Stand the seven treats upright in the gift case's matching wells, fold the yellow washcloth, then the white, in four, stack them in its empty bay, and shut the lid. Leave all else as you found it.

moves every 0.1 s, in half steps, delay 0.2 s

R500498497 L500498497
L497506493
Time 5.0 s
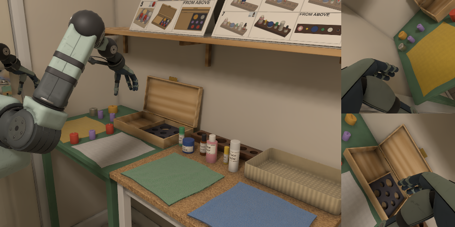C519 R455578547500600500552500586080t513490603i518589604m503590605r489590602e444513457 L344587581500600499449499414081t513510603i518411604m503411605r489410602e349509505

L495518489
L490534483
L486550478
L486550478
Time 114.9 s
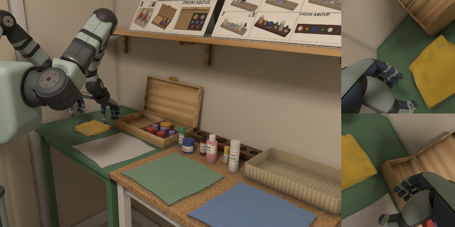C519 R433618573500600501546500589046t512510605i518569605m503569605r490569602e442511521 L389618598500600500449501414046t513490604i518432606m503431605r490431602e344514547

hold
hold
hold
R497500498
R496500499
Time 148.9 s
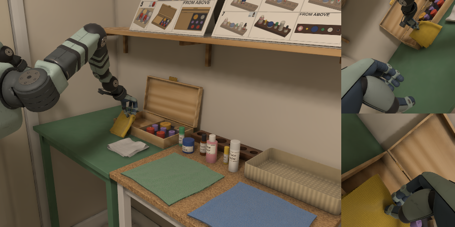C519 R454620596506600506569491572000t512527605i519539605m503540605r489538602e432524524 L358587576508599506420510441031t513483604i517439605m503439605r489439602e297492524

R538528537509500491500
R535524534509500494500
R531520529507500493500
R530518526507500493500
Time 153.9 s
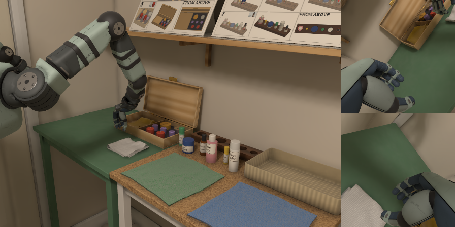C519 R448619552500600501433500574034t513516604i518563606m503563605r489563602e452514500 L358587576508599506420510441031t513483604i517439605m503439605r489439602e297493524

R498498499500500500500
R498502499
R498516499
R498532499
R497548498
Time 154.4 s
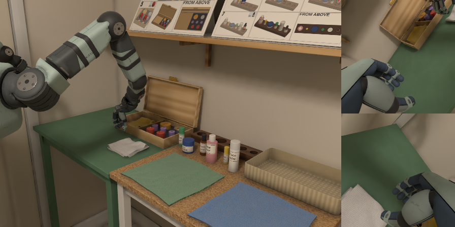C519 R448619552500600500433500574034t513516604i518563606m503563605r489563602e453514500 L358587576508599506420510441031t513483604i517439605m503439605r489439602e297493524

R497558500
R497552500500500500500
R498540499
R498530499
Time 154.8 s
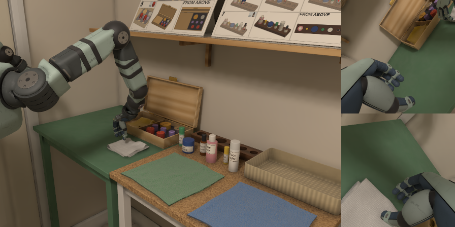C519 R448630552500600500433500574034t513516604i518563606m503563605r489563602e455521504 L358587576508599506420510441031t513483604i517439605m503439605r489439602e297493524

R497526498
R498514499
hold
R500508497
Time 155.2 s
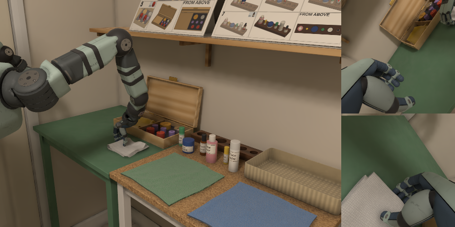C519 R448636552500600500433500574035t513515604i518563606m503563605r489563602e457527507 L358586576508599506420510441031t513483604i517439605m503439605r489439602e297492524

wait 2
R500506497t500501501
Rt500502501i500498500m500498500r500498500
Rt500505500i500494500m500495500r500495500
Rt500506500
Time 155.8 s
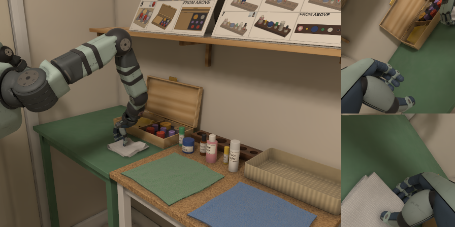C519 R448636552501600500433500574035t513515604i518563606m503563605r489563602e456527507 L358587576508599506420510441031t513483604i517439605m503439605r489439602e297493524

Ri500494500m500495500r500495500
R500506497t500503500i500494500m500495500r500495500
Rt500501500i500494500m500495500r500495500
Ri500494500m500495500r500495500
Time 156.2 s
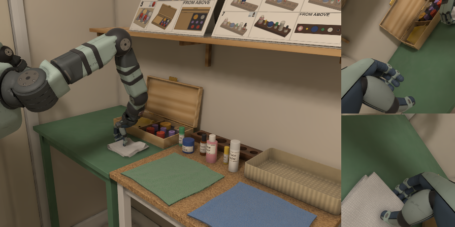C519 R448636552501600500433500574028t513516605i518557606m503558605r489558602e456527507 L358587576508599506420510441031t513483604i517439605m503439605r489439602e297493524

Ri500493500m500495500r500495500
Ri500493500m500495500r500495500
Ri500493500m500495500r500495500
Ri500493499m500495500r500495500
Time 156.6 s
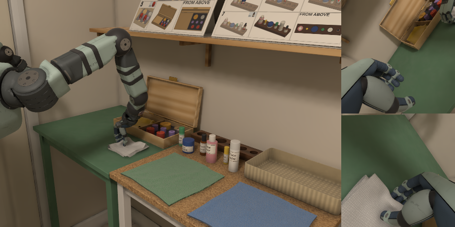C519 R448636552500600500433500574022t513516605i518550606m503552605r489552602e456527507 L358587576508599506420510441031t513483604i517439605m503439605r489439602e297493524

Ri500492498m500495500r500495500
Rm500495500r500495500
Rm500495500r500494500
Rm500494500r500494500
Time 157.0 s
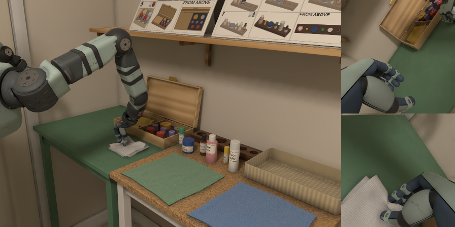C519 R448636552500600500433500574015t513516605i518542606m503546605r489546602e456527507 L358587576508599506420510441031t513483604i517439605m503439605r489439602e297493524

Rt500507499i499497499m500499499
Rt500513498i499495498m500498499
Rt501519497i499492497m500498498
Rt501520496i499491496m501496498
